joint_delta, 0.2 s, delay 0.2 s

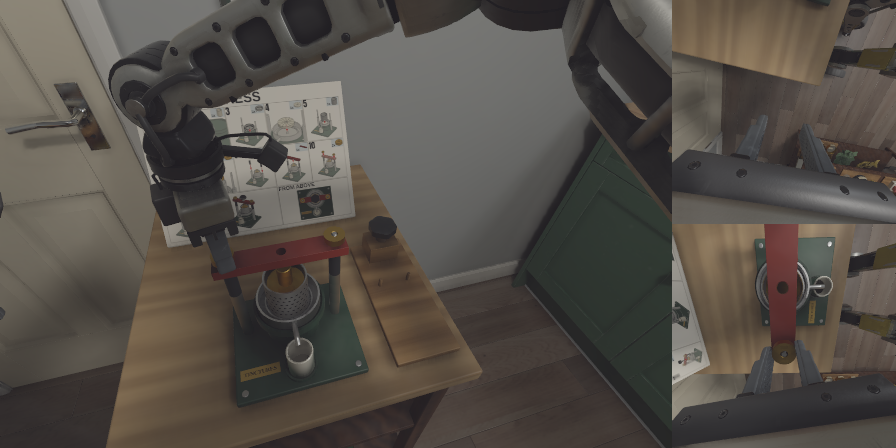R joints 118 -2 -121 83 -55 66 147, 430 48 1005, 0 0 -100, -98 -21 0, 29. L joints 101 69 -95 120 -84 93 -40, 369 284 1017, 0 0 -100, -100 0 0, 44. Torso joints 438. Base. Camera 120 -21 1316, 71 -19 -68, -26 -97 0

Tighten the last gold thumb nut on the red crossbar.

R512492485500519489606513 B500500500
